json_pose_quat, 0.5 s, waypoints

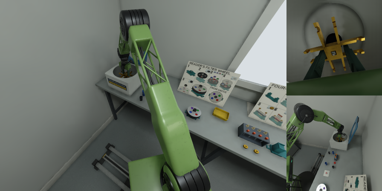R 982 153 113, 1 0 -100, -69 -72 -1, 53. Base. Head -12 46. Camera 19 178 794, 68 -14 -72, -21 -98 0
{"arm": {"position": [0.982, 0.153, 0.113], "rotation": [0.003, -0.928, 0.373, -0.004], "gripper": 0.053}, "base": [0.000, 0.000, 0.000], "head": [-0.209, 0.804]}

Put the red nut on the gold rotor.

{"arm": {"position": [0.969, 0.139, 0.155], "rotation": [0.003, -0.951, 0.309, -0.003], "gripper": 0.054}, "head": [-0.206, 0.802]}
